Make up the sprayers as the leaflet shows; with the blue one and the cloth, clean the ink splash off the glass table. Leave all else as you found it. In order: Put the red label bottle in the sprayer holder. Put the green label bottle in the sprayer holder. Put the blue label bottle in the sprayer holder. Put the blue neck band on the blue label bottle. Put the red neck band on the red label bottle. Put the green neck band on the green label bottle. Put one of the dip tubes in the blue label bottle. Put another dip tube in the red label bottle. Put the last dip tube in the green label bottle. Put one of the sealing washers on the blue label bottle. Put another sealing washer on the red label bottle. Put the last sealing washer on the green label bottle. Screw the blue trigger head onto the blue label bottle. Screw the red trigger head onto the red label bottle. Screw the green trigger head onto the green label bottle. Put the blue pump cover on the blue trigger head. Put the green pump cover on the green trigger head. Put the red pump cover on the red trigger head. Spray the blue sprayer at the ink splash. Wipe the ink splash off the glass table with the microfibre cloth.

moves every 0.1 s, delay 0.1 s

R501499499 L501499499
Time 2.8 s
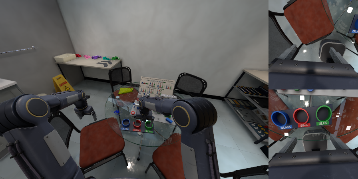C536 R519657353500600500599500487110e545555293 L412648356500600500599500487110e423551289

B503503504
B512512513
B523524524
B532534533
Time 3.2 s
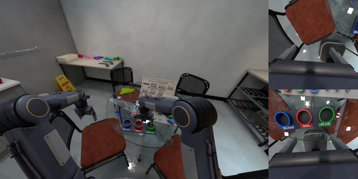C535 R518657354500600500599500487110e544555294 L412648357500600500599500487110e421552290

B536538538
B537540540
B532534535
B524526526
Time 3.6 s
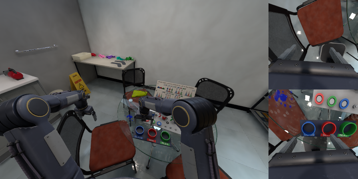C536 R519657352500600500599500487110e546555292 L413649356500600500599500487110e423551288

B513514515
hold
hold
hold
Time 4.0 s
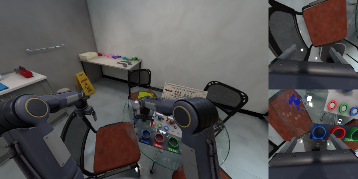C536 R519657352500600500599500487110e546555292 L413648356500600500599500487110e423551288

hold
hold
hold
hold
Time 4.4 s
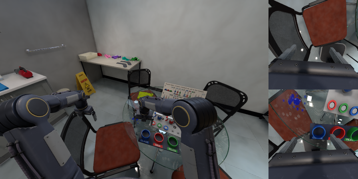C536 R519657353500600500599500487110e545555293 L413649356500600500599500487110e423551289

R508492507501500500500
R517485517503501499500
R527483528506502499500
R532484535508502498460
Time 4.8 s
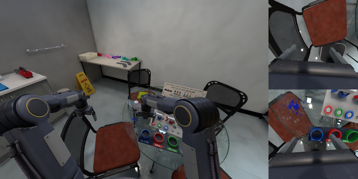C536 R525653360501600504599499486110e548555293 L413649356500600500599500487110e423551289

R536485540510502498460
R536486540510503498460
R537487541510503498500
R537488540510503498460
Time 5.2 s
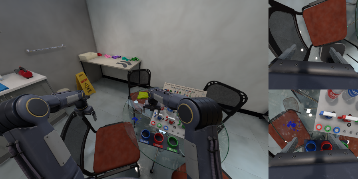C536 R540647377504598517598499482089e552558296 L412648356500600500599500487110e423551289

R538489541511503498460
R538490541511503498468
R536491540510502498500
R536492540510502498500
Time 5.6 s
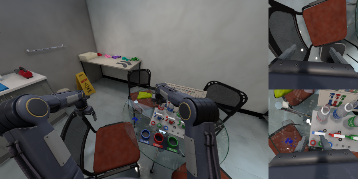C536 R555643395508595531598499478043e557563302 L412648356500600500599500487110e423551288

R535495538510502499500
R532498535509502499500
R524504526
R518508519503501500500
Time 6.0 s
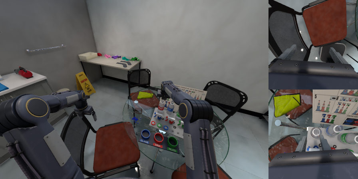C536 R567642409510590541597500475043e560569307 L412648356500600500599500487110e422551288

R510506509
hold
hold
hold
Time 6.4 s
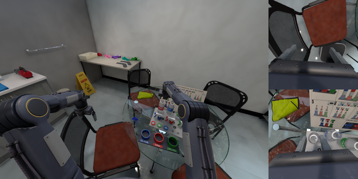C536 R571644413510590542597501475043e562574311 L412648356500600500599500487110e422551288

hold
hold
hold
R500498498
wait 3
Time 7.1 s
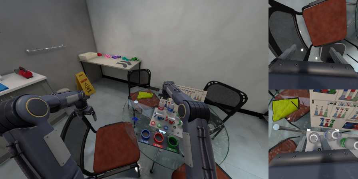C536 R571644412511590543597501475043e562574310 L412648356500600500599500487110e422551288

R501510500500500499500
R501519500
R501521499
R501516499
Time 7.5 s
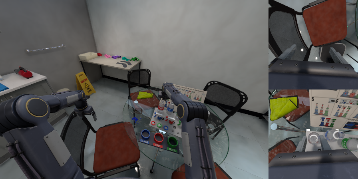C536 R571649413511590542597500475043e562576311 L412648356500600500599500487110e422551288

R501510499
hold
hold
R501499498500500500477
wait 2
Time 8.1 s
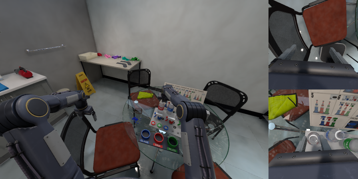C536 R571653413511590542597500475043e562577312 L412648356500600500599500487110e422551288

hold
R500499499
hold
hold
R500499499500500500493
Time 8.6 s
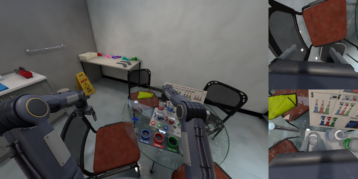C536 R571653413512590542597499475024e562577312 L412648356500600500599500487110e422551288

R501499499500500500504
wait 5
R500486498
R499473496
R497461489
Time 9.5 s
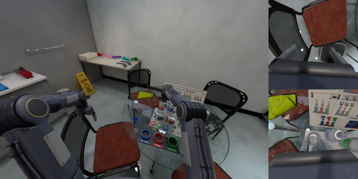C536 R571651412512590542597499475024e562577312 L412648356500600500599500487110e422551288

R495458480
R492462469
R489470460
R488479454
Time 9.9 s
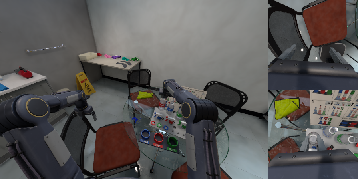C536 R569635405512590543597499475024e561565303 L412648356500600500599500487110e422551288

R487484451
R486489449
R487494450
R486497449
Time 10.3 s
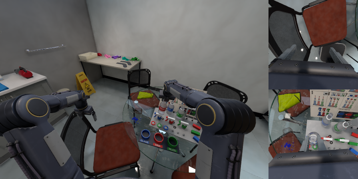C536 R562627382512590543597500475024e561547281 L412648356500600500599500487110e422551289

R487499450
R486502449
R487506450
R487511450
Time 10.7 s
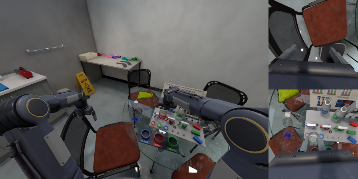C536 R556628361512590543597500475024e563541264 L412648357500600500599500487110e422551289

R487515453
R489521460
R493525471
R496524483
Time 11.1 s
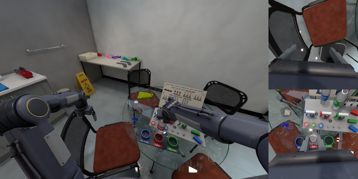C536 R551635343512590543597499475024e565539256 L412648357500600500599500487110e422551289

R498520492
R500511497
hold
hold
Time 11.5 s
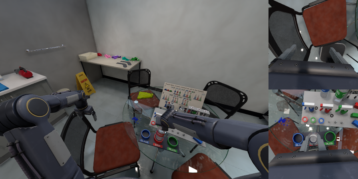C536 R551642340512590542597499475024e563539258 L413649357500600500599500487110e423551289

hold
hold
R500502499
R500504499
R500505499
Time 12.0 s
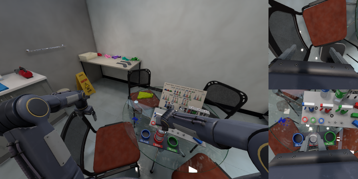C536 R551643340511590542597500475024e562539259 L412648357500600500599500487110e422551289

R500505499
R500506499
R500505499
R501505499
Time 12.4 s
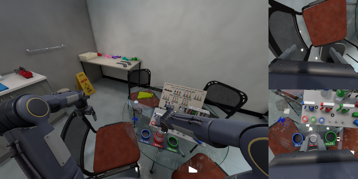C536 R550646340512590542597499475024e560539261 L412648357500600500599500487110e423551289

R501505499
R500506499
R500505499
R500505499
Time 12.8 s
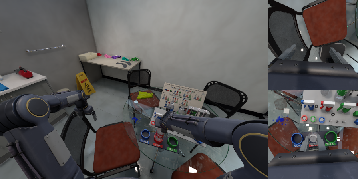C536 R550648340512590542597499475024e559540262 L412648357500600500599500487110e423551289

R501505499
R501505499
R500505499
R500505499
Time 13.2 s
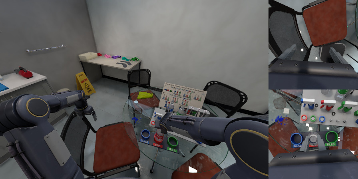C536 R550651340511590542597500475024e557540264 L412648357500600500599500487110e423551289

R501505499
R501504499
hold
hold
